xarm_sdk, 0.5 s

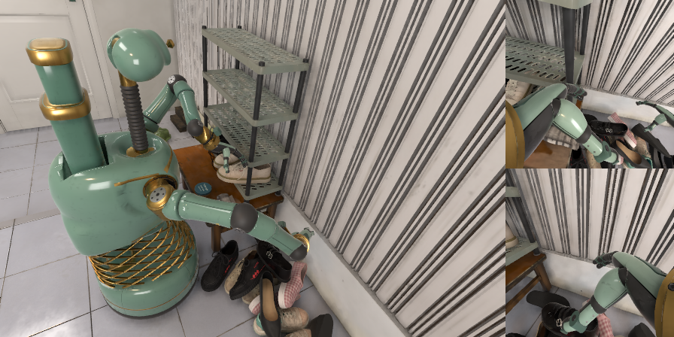R 468 -303 391, 0 66 -75, 100 -4 -4, 81, tips 13 -19 98, 18 98 99, 3 99 100. L 347 -74 566, 15 -76 -64, -85 -42 31, 81, tips 13 18 99, 18 -97 99, 3 -97 101. Camera -5 -727 1150, 42 66 -62, 88 -47 9
right.set_servo_cartesian([468.2, -302.6, 391.1, -177.2, -41.2, 85.7])
right.set_gripper_position(850)
right.move_thumb(12.8, -19.0, 98.3)
right.move_index(17.6, 98.0, 99.2)
right.move_middle(3.3, 98.9, 100.1)
left.set_servo_cartesian([347.3, -74.4, 566.0, 154.3, -45.2, -44.7])
left.set_gripper_position(850)
left.move_thumb(13.0, 18.5, 99.2)
left.move_index(17.7, -97.1, 99.4)
left.move_middle(3.4, -97.4, 100.6)

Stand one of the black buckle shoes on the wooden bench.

right.set_servo_cartesian([467.9, -302.4, 343.3, -177.2, -41.2, 85.7])
right.move_thumb(12.6, -18.9, 98.6)
right.move_index(17.5, 97.6, 99.4)
right.move_middle(3.3, 99.1, 100.0)
left.set_servo_cartesian([346.4, -74.6, 518.4, 154.4, -45.2, -44.8])
left.move_thumb(13.0, 18.7, 99.2)
left.move_index(17.6, -96.7, 100.1)
left.move_middle(3.4, -98.1, 101.1)
